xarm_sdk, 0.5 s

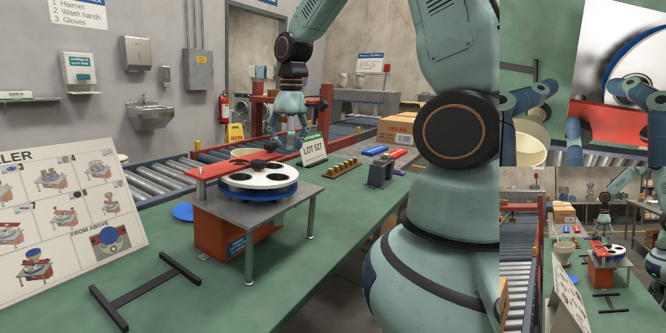R 343 -199 246, 0 0 -100, 57 82 0, 56, tips 0 -39 147, 34 19 147, -31 4 143. Base. Camera 101 548 426, 41 -86 -30, -90 -44 2
arm.set_servo_cartesian([343.0, -198.8, 246.4, -179.9, 0.1, 144.9])
arm.set_gripper_position(337)
arm.move_thumb(0.0, -38.8, 146.7)
arm.move_index(33.8, 19.2, 146.6)
arm.move_middle(-30.6, 3.6, 143.4)
base.move(0.0, 0.0, 0.0)

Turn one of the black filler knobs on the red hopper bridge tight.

arm.set_servo_cartesian([374.6, -201.7, 244.3, -180.0, -0.2, 145.4])
arm.set_gripper_position(389)
arm.move_thumb(0.0, -39.3, 146.7)
arm.move_index(34.1, 19.2, 146.6)
arm.move_middle(-36.7, 27.1, 147.7)
